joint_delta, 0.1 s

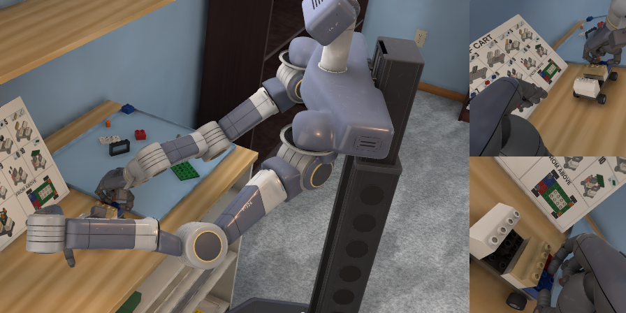R joints -21 54 -46 64 -5 -106 68, 526 53 60, -6 -21 -98, 94 -35 1, 12, tips 18 28 107, 18 66 108, 7 45 63, -10 43 56, -22 41 51. L joints 42 73 -38 33 90 -101 -67, 583 337 170, -11 -34 -94, -50 83 -24, 96, tips 15 12 123, 21 -106 124, 4 -106 125, -13 -107 122, -28 -104 102. Torso joints 487. Base. Camera 258 1388 1098, -1 -85 -53, -99 -5 11

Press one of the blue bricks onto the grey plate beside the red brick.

R501504502507501491495499t500500500i500500500m500500506r500500503l500498504 B500500500
